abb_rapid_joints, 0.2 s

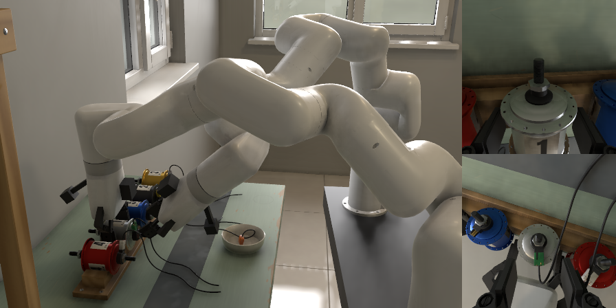R joints 64 32 -18 100 -57 45 -95, 571 64 103, 72 -26 -65, 4 94 -33, 51. L joints 32 49 -14 66 19 68 11, 663 42 66, -6 -10 -99, -7 -99 10, 75. Camera 325 1008 611, 8 -93 -35, -100 -9 0
T_ROB_R: MoveAbsJ [64.2,32.2,-18.1,100.3,-57.1,44.9,-95.0], vmax, fine, tool0;
T_ROB_R: g_MoveTo 50.7;
T_ROB_L: MoveAbsJ [32.0,48.7,-14.1,66.4,18.6,67.9,11.1], vmax, fine, tool0;
T_ROB_L: g_MoveTo 74.5;

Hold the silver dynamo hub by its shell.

T_ROB_R: MoveAbsJ [64.4,33.7,-18.5,98.8,-57.6,45.8,-94.2], vmax, fine, tool0;
T_ROB_L: MoveAbsJ [32.1,48.6,-14.1,66.8,18.6,67.4,11.0], vmax, fine, tool0;
